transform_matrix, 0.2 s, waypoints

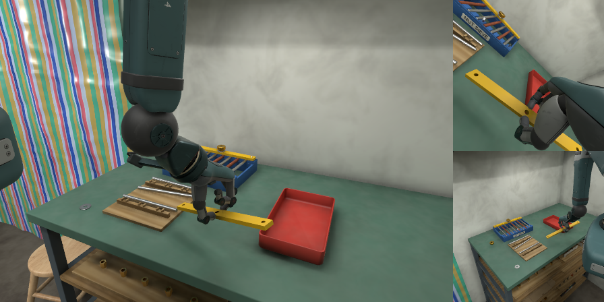R 337 -278 84, -3 -13 -99, 79 -61 6, 9, tips 18 29 108, 18 61 109, 6 45 63. Base. Camera -112 -331 393, 93 8 -36, 9 -100 0
matrix: 0.613 0.790 -0.028 0.337 0.781 -0.610 -0.133 -0.278 -0.122 0.060 -0.991 0.084; gripper: 0.009; thumb: 0.018 0.029 0.108; index: 0.018 0.061 0.109; middle: 0.006 0.045 0.063
base: 0.000 0.000 0.000

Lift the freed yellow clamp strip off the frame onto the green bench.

matrix: 0.616 0.787 -0.035 0.332 0.777 -0.614 -0.138 -0.280 -0.130 0.057 -0.990 0.044; gripper: 0.000; thumb: 0.020 0.049 0.096; index: 0.022 0.042 0.096; middle: 0.006 0.044 0.063
